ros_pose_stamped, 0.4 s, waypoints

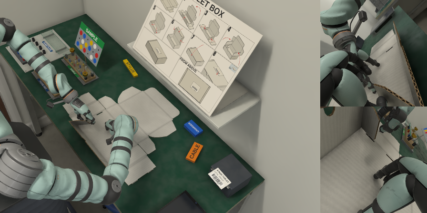R 449 -23 12, 0 1 -100, 8 100 1, 54, tips 11 -7 104, 12 82 106, 5 36 60. L 389 64 55, 10 -28 -95, -30 90 -30, 28, tips 13 -12 91, 13 -68 91, 5 -36 62. Base. Camera 11 -763 1216, 45 47 -76, 77 -63 6
right_pose: {position: {x: 0.4489, y: -0.0231, z: 0.0122}, orientation: {x: -0.041, y: -0.999, z: -0.007, w: 0.001}}
right_gripper: {position: 0.0538}
right_thumb: {thumb_x: 0.0112, thumb_y: -0.0071, thumb_z: 0.1042}
right_index: {index_x: 0.0124, index_y: 0.0822, index_z: 0.1059}
right_middle: {middle_x: 0.0053, middle_y: 0.0365, middle_z: 0.0602}
left_pose: {position: {x: 0.3891, y: 0.0641, z: 0.0549}, orientation: {x: -0.160, y: 0.975, z: -0.151, w: 0.027}}
left_gripper: {position: 0.0279}
left_thumb: {thumb_x: 0.0131, thumb_y: -0.0116, thumb_z: 0.0906}
left_index: {index_x: 0.0131, index_y: -0.0677, index_z: 0.0914}
left_middle: {middle_x: 0.0052, middle_y: -0.0364, middle_z: 0.0621}
base: {forward: 0.0000, left: 0.0000, turn_left: 0.000}

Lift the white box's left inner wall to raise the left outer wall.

right_pose: {position: {x: 0.4480, y: -0.0235, z: -0.0001}, orientation: {x: -0.042, y: -0.999, z: 0.000, w: 0.002}}
right_gripper: {position: 0.0388}
right_thumb: {thumb_x: 0.0130, thumb_y: 0.0006, thumb_z: 0.1060}
right_index: {index_x: 0.0132, index_y: 0.0782, index_z: 0.1068}
right_middle: {middle_x: 0.0053, middle_y: 0.0365, middle_z: 0.0560}
left_pose: {position: {x: 0.4021, y: 0.1275, z: 0.0789}, orientation: {x: -0.277, y: 0.949, z: -0.146, w: 0.048}}
left_gripper: {position: 0.0284}
left_thumb: {thumb_x: 0.0127, thumb_y: -0.0111, thumb_z: 0.0905}
left_index: {index_x: 0.0131, index_y: -0.0679, index_z: 0.0914}
left_middle: {middle_x: 0.0052, middle_y: -0.0365, middle_z: 0.0617}
base: {forward: -0.0001, left: 0.0001, turn_left: 0.000}
